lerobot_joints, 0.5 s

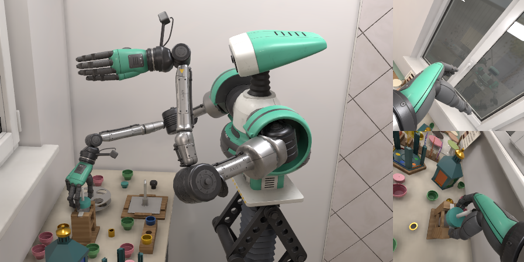R joints 47 38 -47 68 78 -59 -42, 570 -215 156, -1 -1 -100, 60 80 -2, 64, tips 15 8 124, 24 86 125, 6 87 125, -10 40 66, -22 39 59. L joints 77 30 -25 119 28 -95 111, 499 120 765, 71 -66 -23, -70 -71 -11, 96, tips 15 12 123, 21 -106 124, 4 -106 125, -13 -107 122, -28 -104 102. Torso joints 396. Base. Camera 511 1447 1108, -19 -90 -38, -98 20 3
{"right_j1.pos": 46.5, "right_j2.pos": 37.5, "right_j3.pos": -47.0, "right_j4.pos": 67.7, "right_j5.pos": 78.0, "right_j6.pos": -59.1, "right_j7.pos": -42.2, "right_grip.pos": 67, "right_thumb_x.pos": 15.4, "right_thumb_y.pos": 7.5, "right_thumb_z.pos": 124.4, "right_index_x.pos": 24.2, "right_index_y.pos": 86.5, "right_index_z.pos": 125.3, "right_middle_x.pos": 6.4, "right_middle_y.pos": 86.8, "right_middle_z.pos": 125.5, "right_ring_x.pos": -10.1, "right_ring_y.pos": 40.2, "right_ring_z.pos": 65.9, "right_little_x.pos": -21.5, "right_little_y.pos": 39.3, "right_little_z.pos": 58.9, "left_j1.pos": 76.9, "left_j2.pos": 29.6, "left_j3.pos": -24.7, "left_j4.pos": 118.8, "left_j5.pos": 28.4, "left_j6.pos": -94.5, "left_j7.pos": 110.6, "left_grip.pos": 100, "left_thumb_x.pos": 15.0, "left_thumb_y.pos": 12.0, "left_thumb_z.pos": 123.1, "left_index_x.pos": 21.1, "left_index_y.pos": -105.6, "left_index_z.pos": 124.2, "left_middle_x.pos": 4.0, "left_middle_y.pos": -106.2, "left_middle_z.pos": 125.3, "left_ring_x.pos": -12.6, "left_ring_y.pos": -106.9, "left_ring_z.pos": 121.5, "left_little_x.pos": -28.1, "left_little_y.pos": -104.4, "left_little_z.pos": 102.2, "t1.pos": 396.1, "forward.pos": 0.0, "left.pos": 0.0, "turn_left.pos": 0.0}

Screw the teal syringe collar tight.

{"right_j1.pos": 51.2, "right_j2.pos": 32.4, "right_j3.pos": -46.5, "right_j4.pos": 55.8, "right_j5.pos": 86.0, "right_j6.pos": -68.4, "right_j7.pos": -65.5, "right_grip.pos": 67, "right_thumb_x.pos": 15.5, "right_thumb_y.pos": 7.6, "right_thumb_z.pos": 124.4, "right_index_x.pos": 24.3, "right_index_y.pos": 87.2, "right_index_z.pos": 125.3, "right_middle_x.pos": 6.3, "right_middle_y.pos": 86.6, "right_middle_z.pos": 125.5, "right_ring_x.pos": -10.2, "right_ring_y.pos": 40.3, "right_ring_z.pos": 65.3, "right_little_x.pos": -20.8, "right_little_y.pos": 39.4, "right_little_z.pos": 58.7, "left_j1.pos": 76.9, "left_j2.pos": 29.6, "left_j3.pos": -24.7, "left_j4.pos": 118.7, "left_j5.pos": 28.4, "left_j6.pos": -94.5, "left_j7.pos": 110.5, "left_grip.pos": 100, "left_thumb_x.pos": 15.0, "left_thumb_y.pos": 12.0, "left_thumb_z.pos": 123.1, "left_index_x.pos": 21.1, "left_index_y.pos": -105.6, "left_index_z.pos": 124.2, "left_middle_x.pos": 4.0, "left_middle_y.pos": -106.2, "left_middle_z.pos": 125.3, "left_ring_x.pos": -12.6, "left_ring_y.pos": -106.9, "left_ring_z.pos": 121.5, "left_little_x.pos": -28.1, "left_little_y.pos": -104.4, "left_little_z.pos": 102.2, "t1.pos": 396.1, "forward.pos": 0.1, "left.pos": 0.0, "turn_left.pos": 0.0}
